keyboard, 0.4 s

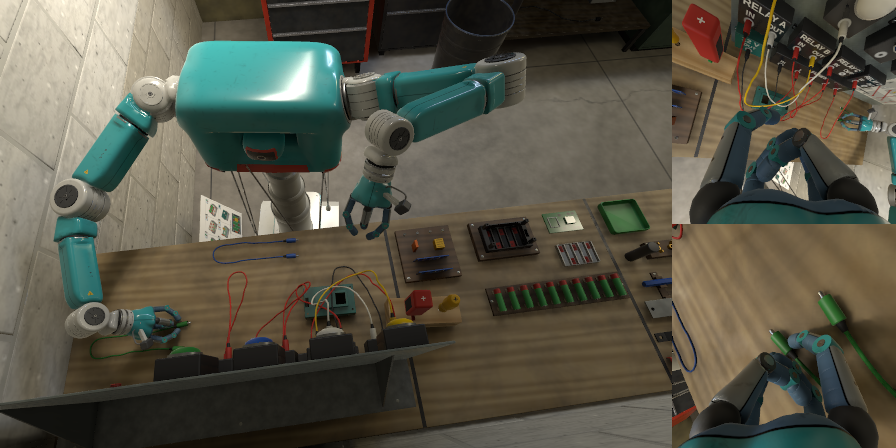R -428 981 145, 60 80 7, -79 60 -10, 0, tips 0 22 80, 15 0 123, 0 -7 98, -15 0 123. L 63 667 287, -18 80 -58, -24 -60 -76, 0, tips 0 -22 80, 15 0 123, 0 8 97, -15 0 123. Base. Camera 1860, 1 91 42, 100 -1 0

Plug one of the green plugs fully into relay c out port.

R> d2 f10
